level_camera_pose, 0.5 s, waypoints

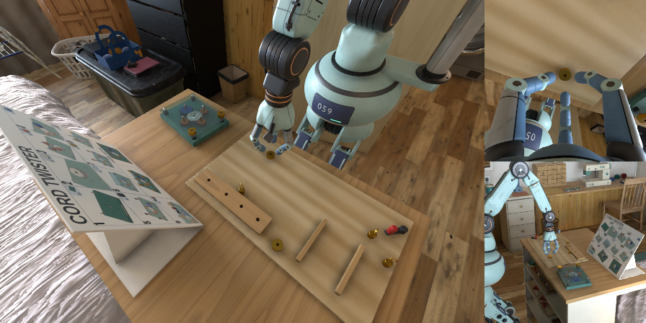R 76 448 420, 0 100 0, -69 0 72, 36, tips 0 -26 146, 22 13 146, -22 13 147. Base. Camera 1306, -1 78 63, 100 2 0
R519612355500600500431500572036t500500500i500500500m500500500 B500500500

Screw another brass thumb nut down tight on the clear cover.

R519620355500600500419500559035i500499500 B499500500
